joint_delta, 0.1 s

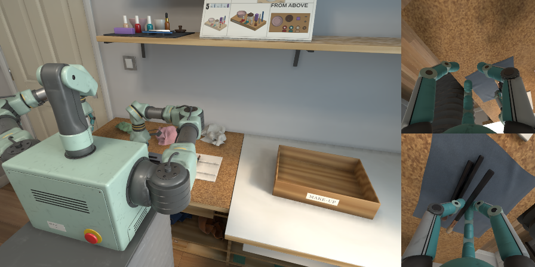R joints 93 -4 -94 81 -119 104 54, 466 111 50, 0 0 -100, -100 4 0, 5, tips 0 -15 147, 5 5 145, -7 6 145. L joints 100 65 -81 109 -129 134 -4, 429 370 171, 1 0 -100, 100 0 1, 40, tips 0 28 147, 24 -14 146, -24 -14 146. Torso joints 268. Base. Camera -337 -390 666, 85 22 -47, 26 -97 1

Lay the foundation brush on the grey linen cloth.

R494494495497497494490495t500512494i489491492m509492493 Lt500500501i500500500m500500500
